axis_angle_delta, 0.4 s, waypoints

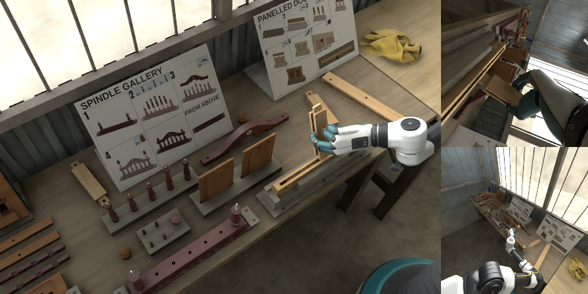R 401 -504 187, 27 -87 -41, 95 30 0, 31, tips 15 22 124, 24 69 125, 7 69 125, -10 43 56, -22 42 51. Base. Camera 875 20 1051, -19 -54 -82, -94 33 0

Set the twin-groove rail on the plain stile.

position: -0.2 0.0 -0.7; rotation: -0.82 0.51 0.26 2.9; gripper: 1.7; thumb: 0.1 2.3 -0.7; index: -0.1 -1.2 -0.3; middle: -0.1 -1.0 -0.3; ring: 0.0 0.0 0.0; little: 0.0 0.0 0.0
base: 0.0 0.0 0.0
